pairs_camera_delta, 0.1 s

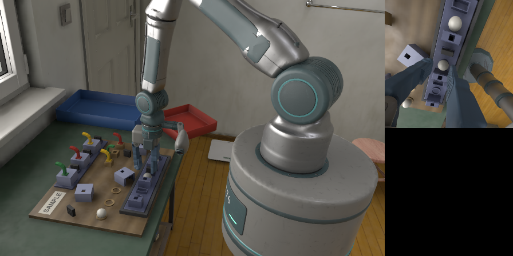R -136 134 1169, -6 87 49, 98 14 -12, 35. Base. Camera 777, 7 -87 -49

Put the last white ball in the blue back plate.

position x=-10 y=-30 z=-39 rotation rx=+0.0 ry=+0.0 rz=-0.1 grip=+5 | base forward=+0 left=+0 turn_left=+0.0
